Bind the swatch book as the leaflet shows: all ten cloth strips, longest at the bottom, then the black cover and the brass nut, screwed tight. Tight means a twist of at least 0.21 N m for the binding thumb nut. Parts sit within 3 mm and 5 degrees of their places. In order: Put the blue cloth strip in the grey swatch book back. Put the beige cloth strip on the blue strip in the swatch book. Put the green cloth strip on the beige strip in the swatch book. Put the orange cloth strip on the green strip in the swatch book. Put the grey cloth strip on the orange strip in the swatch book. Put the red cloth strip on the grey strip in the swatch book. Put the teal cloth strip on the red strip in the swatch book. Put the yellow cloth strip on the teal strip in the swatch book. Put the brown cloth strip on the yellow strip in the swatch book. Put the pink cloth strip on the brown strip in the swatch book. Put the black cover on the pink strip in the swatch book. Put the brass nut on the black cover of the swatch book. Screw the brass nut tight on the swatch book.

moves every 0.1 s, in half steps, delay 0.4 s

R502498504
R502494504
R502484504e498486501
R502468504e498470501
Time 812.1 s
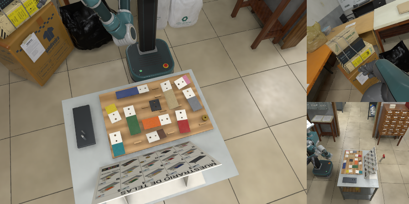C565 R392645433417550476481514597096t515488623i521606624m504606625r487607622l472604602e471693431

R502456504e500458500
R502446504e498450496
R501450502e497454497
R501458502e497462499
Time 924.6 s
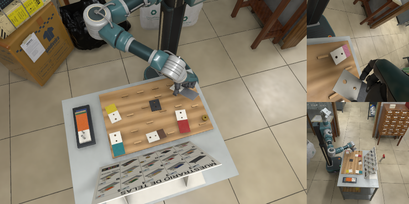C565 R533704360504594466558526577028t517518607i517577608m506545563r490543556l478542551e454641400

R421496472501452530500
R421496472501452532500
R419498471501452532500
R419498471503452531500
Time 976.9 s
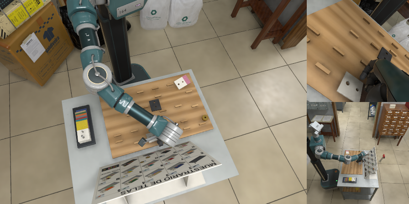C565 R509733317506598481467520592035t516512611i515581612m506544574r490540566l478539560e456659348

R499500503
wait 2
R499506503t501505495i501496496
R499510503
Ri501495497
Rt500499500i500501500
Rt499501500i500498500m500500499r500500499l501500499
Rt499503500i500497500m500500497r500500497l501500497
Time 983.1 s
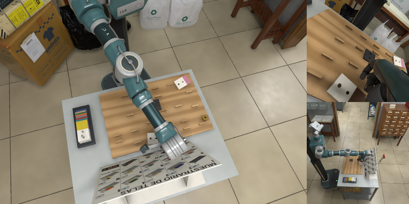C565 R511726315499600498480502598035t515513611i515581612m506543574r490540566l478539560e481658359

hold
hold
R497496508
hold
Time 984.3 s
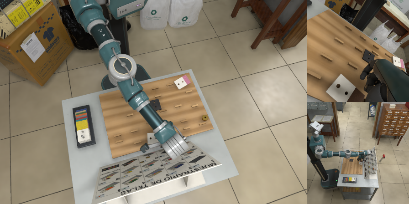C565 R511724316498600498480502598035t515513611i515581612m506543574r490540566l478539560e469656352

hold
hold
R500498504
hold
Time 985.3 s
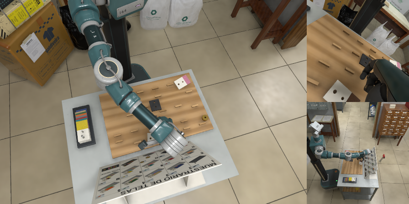C565 R510719317498600498480501598035t515513611i515581612m506543574r490540566l478539560e465654350

hold
R496510500
R490526493
R487536491
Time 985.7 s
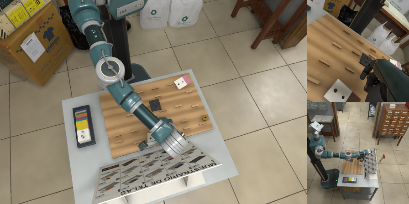C565 R511719316498600498480501598035t515513611i515581612m506543574r490540566l478539560e466654350

R488530492498500501500e561522538
R491516500e547514531
Re522506514
hold
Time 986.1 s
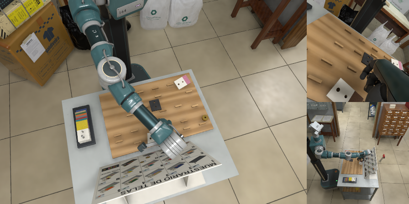C565 R509723314498600498480501598035t515513611i515581612m506543574r490540566l478539560e471657353

hold
hold
R499484507e454490475
R496472511
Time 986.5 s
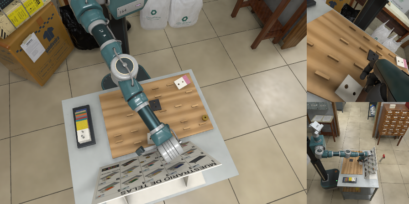C565 R508727313498600498480502598035t515513611i515581612m506543574r490540566l478539560e478658357

R490468511
R496472511
R500480509
hold
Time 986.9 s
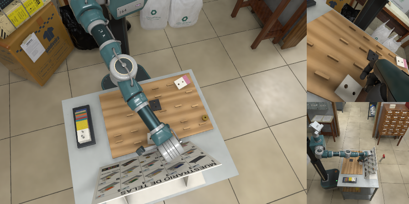C565 R508725313498600497480502598035t515513611i515581612m506543574r490540566l478539560e469656352

hold
hold
hold
R514514502
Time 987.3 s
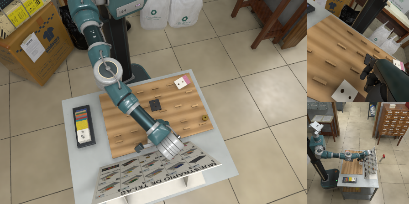C565 R507720314498600497480502598035t515513611i515581612m506543574r490540566l478539560e464654350

R524524505
R518516510
R503502507
hold
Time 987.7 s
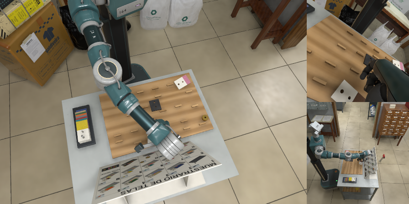C565 R507721314498600498480502598035t515513611i515581612m506543574r490540566l478539560e468655351

hold
hold
hold
R498486510
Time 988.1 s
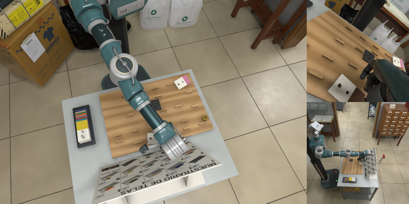C565 R511724314498600498480502598035t515513611i515581612m506543574r490540566l478539560e477657356

R496472511
R493466508
R496470511
R498482510
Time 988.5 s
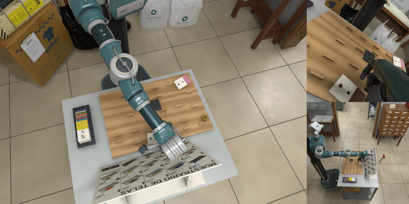C565 R511724314498600498480502598035t515513611i515581612m506543574r490540566l478539560e474656355

hold
R500498504
hold
R501500506499502498500t500497504i500503504
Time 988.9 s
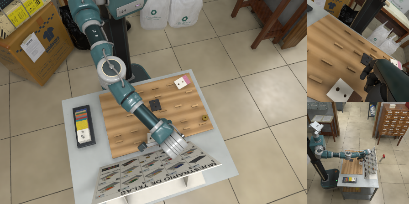C565 R510718315498600497480502598035t515513611i515581612m506543574r490540566l478539560e466653350

R501504508500510491500t500494510i500508512
R503510512501520482500t500488512i500511512
R504516514501530473500t498485509i500511508
R505520515501536469500t500489504
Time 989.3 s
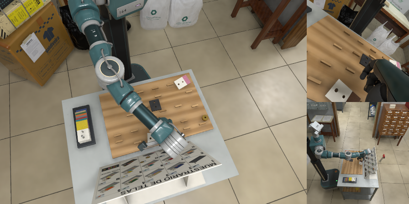C565 R510718315498600498480502598035t515512611i515582612m506543574r490540566l478539560e466653350

R504522514504538465500t502495501i501505500
R503524512507538466500t501498500
R501526508508530474500
R501526506505518482500i500501500
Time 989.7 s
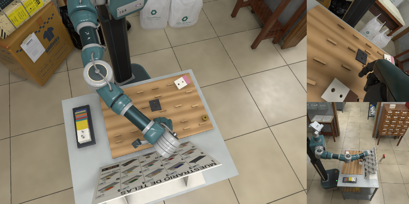C565 R512720317512599497498503600059t514497624i514597626m506543574r490540566l478539560e449657346

R502518504502510490500
hold
hold
hold
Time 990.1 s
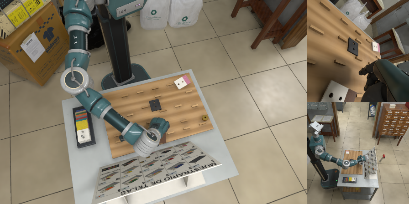C565 R513725318532595496522496597064t515493625i515600626m506543574r490540566l478539560e435663346

R499508503
R499516503
R499518503
R499514503
